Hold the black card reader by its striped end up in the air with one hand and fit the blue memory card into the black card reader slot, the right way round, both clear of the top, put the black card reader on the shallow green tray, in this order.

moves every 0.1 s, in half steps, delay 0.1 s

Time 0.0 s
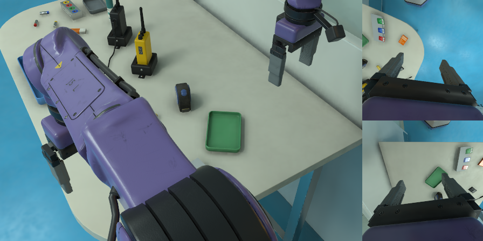C544 R554634421500600500424500435094e627570381 L459630353500600500425500434094e501562282

hold
Re492488488
Re478472471
Re463458453
Re453454442
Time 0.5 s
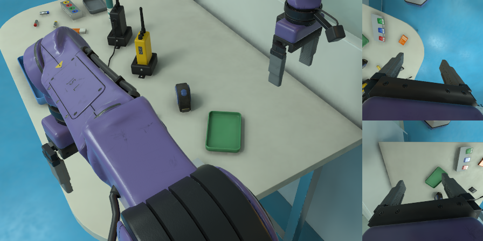C544 R555634422500600500424500435094e625566377 L459630354500600500425500434094e501562282

Re447456439
Re443462438
Re453472451
hold
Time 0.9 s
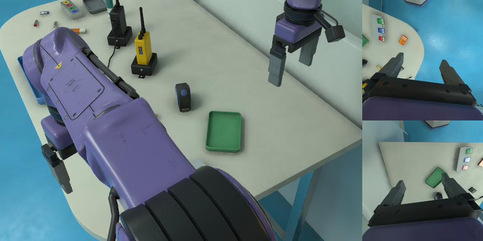C544 R554634421500600500424500435094e616560367 L459630353500600500425500434094e501563282

hold
hold
hold
L501504502497490497478
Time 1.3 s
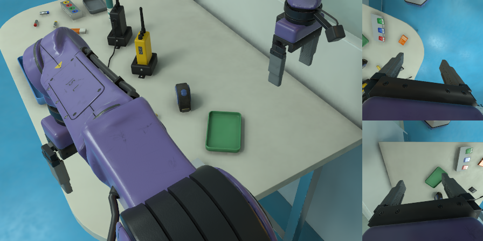C544 R555634422500600500424500435094e614559366 L459630353500600500425500434094e501562282

L499510507494476492500
L499522516488454484500
R500500500 L498530525485434476500
L500540533482418471500
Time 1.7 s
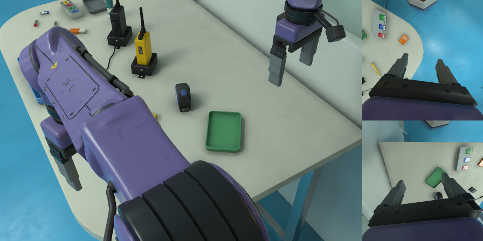C544 R555634421500600500424500435094e614559366 L459633355508600495441501419072e498567288

L499544540484410466500
L499548545488408464500
L499550549493406461500
L497552554499406461500
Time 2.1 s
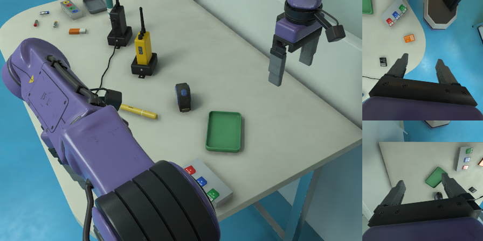C544 R554634421500600500424500435094e614559366 L459640363531595497490500401072e490579296

L495552560506406460500
L493552565511406462500
L490550569515404462500
L487550572522404466500
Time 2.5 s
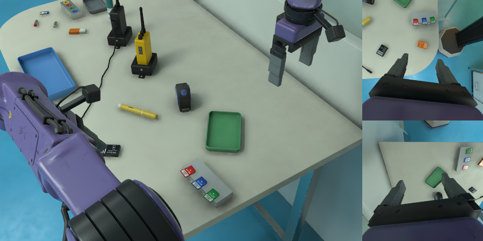C544 R554634421500600500424500435094e614559366 L458649373547586523543500410072e483586296

L482550575525404469500
L479550578529404473500
L474550578534404478500
L471552580536408483500e496494491
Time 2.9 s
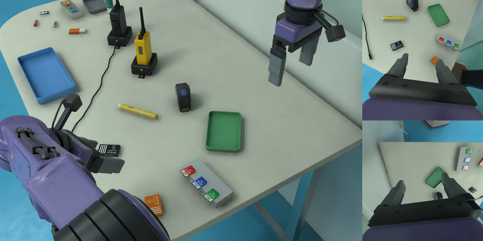C544 R555634421500600500424500435094e614559366 L455658387538571559584500446072e481585293

L469554581534414488500
L467564586526430494500
L469572594516450497500
L470578602509470500500
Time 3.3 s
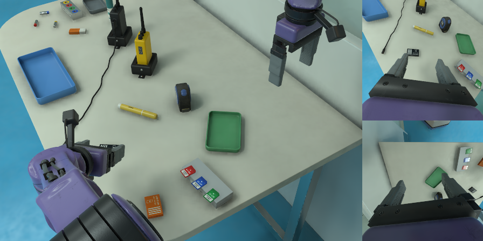C544 R555634421500600500424500435094e614559366 L450668401512558581599499486072e480591296

L474574605
L482560590
L489540567
L496520539
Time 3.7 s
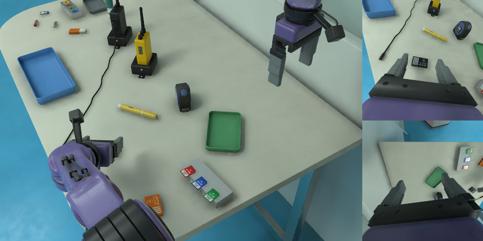C544 R554634422500600500424500435094e614559366 L446679417507556582600499492072e483611307

hold
hold
hold
hold
hold
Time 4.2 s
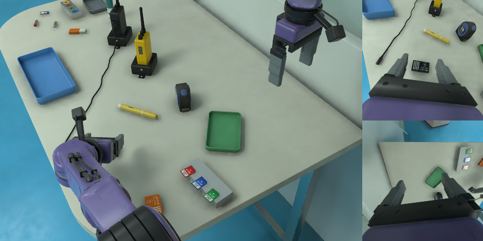C544 R555634421500600500424500435094e614559366 L446680419506556583600500492072e484615309

hold
L500512500
L501528502500502500500
L501542502
L501548502
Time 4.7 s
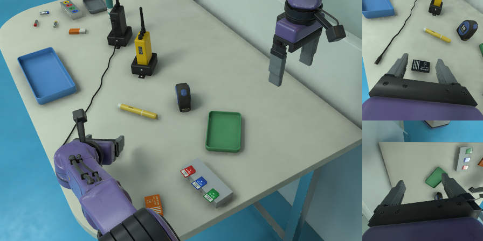C544 R555634421500600500424500435094e614559366 L446684419507556582600500492072e484619309

L500540500
L500528500
L500514500
hold
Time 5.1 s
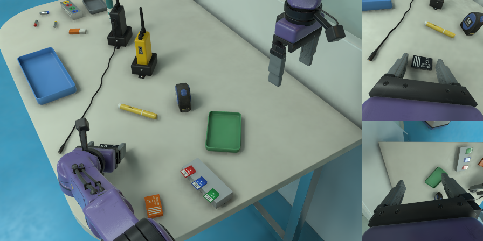C544 R554634421500600500424500435094e614559366 L446689419507556582600500491072e484624309

hold
L500500500500500500460
L500500500500500500460
L500500500500500500460
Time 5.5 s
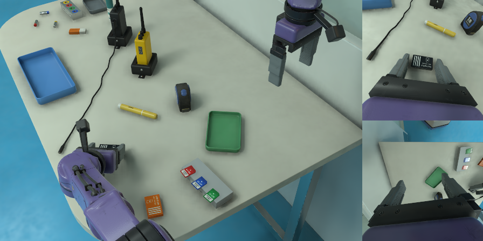C544 R555634421500600500424500435094e614559366 L446689420507556582600500491054e484624309

L500500500500500500490
L500500500500500500490
L500500500500500500490
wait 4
L504490498500502500500
L513476499500504500500
L535452499500510500500
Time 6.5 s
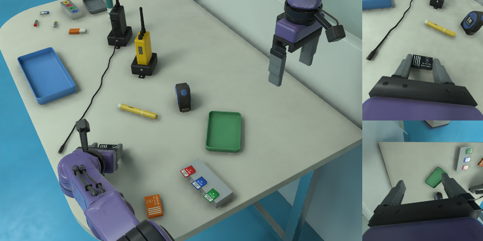C544 R554634421500600500424500435094e614559366 L447689419507556582600500491054e484623309

L566434500500516500500
L603428499500522500500
L633434498500526500500e526396494
L655448496500528500500
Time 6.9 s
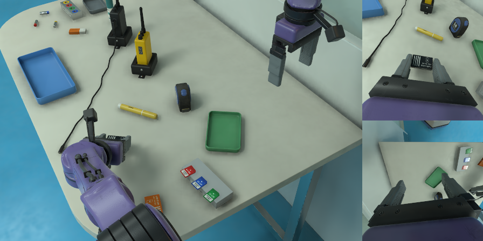C544 R554634421500600500424500435094e614559366 L458679419514556582598500483054e485607308

L666462496500526500500
L668474497499526498500
L670482496499524498500
L670490496499524498500
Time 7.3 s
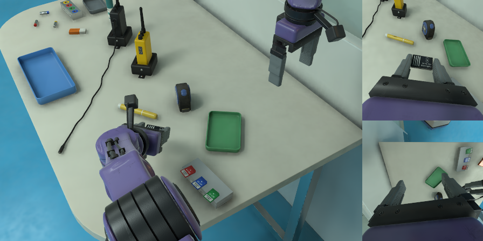C544 R555634421500600500424500435094e614559366 L485672419526556579595500468054e491595308

L670498496500522500500e540474510
L668506497500522500500
L668512497500522500500
L666522496500524500500
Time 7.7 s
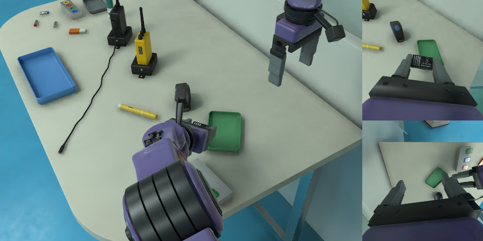C544 R555634421500600500424500435094e614559366 L513672418536556575590500457054e498592310

L661534496500526500500e528528527
L650550495499528498500e523548531
L632562494499528498500e517564532
L597568495502522499500
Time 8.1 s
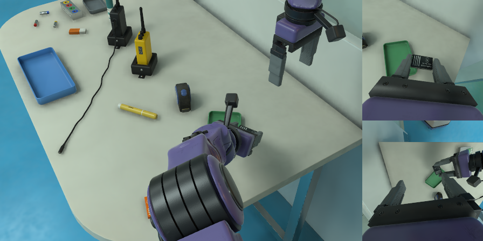C544 R555634421500600500424500435094e614559366 L540678418547556568582500443054e502599315

L565564497502516499500
L532546498e497548512
L513528499500504500515e494532507
L500512500500500500500
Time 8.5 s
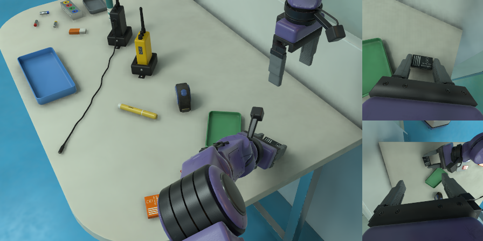C544 R555634422500600500424500435094e614559366 L551688417553556564577500436055e503608318

hold
hold
hold
hold
R496518500500498500460 L502490499
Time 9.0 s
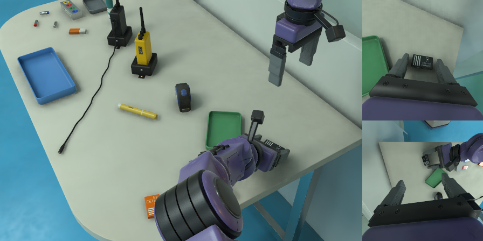C544 R555634421500600500424500435094e614559366 L551689417553556564577500436069e502609318

R489542501500494500460 L499478498
R478584501500490500460 L492456493500502500500
R471618500500486500500 L478440486500504500500
R467644500500484500500 L453434469500508500500
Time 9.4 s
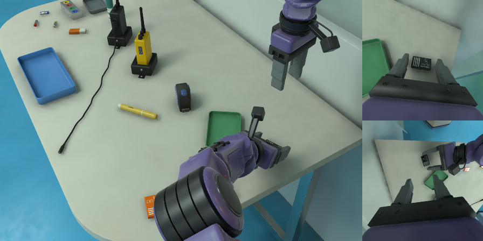C544 R552645422500600500427500431052e611562370 L550684416553556564576500436069e501603316

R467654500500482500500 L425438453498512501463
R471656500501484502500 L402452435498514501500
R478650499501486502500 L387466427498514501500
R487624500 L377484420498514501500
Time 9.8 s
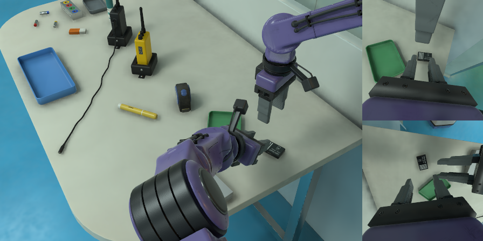C544 R547671422500600499434500425052e602570378 L536675407557556560572501431032e493593308

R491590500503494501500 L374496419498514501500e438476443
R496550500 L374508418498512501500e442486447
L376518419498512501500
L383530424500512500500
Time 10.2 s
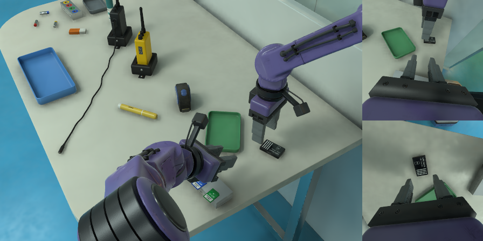C544 R546683422500600500436500423052e597575381 L515675394561557556567501426032e483590299

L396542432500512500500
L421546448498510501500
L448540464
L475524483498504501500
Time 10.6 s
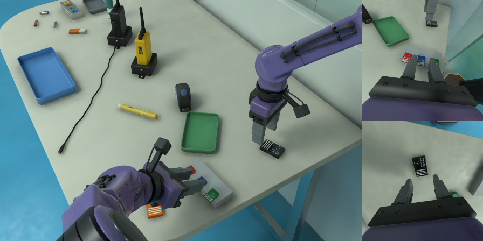C544 R546683422500600500436500423052e597575381 L500681384564557552563500422032e476594294

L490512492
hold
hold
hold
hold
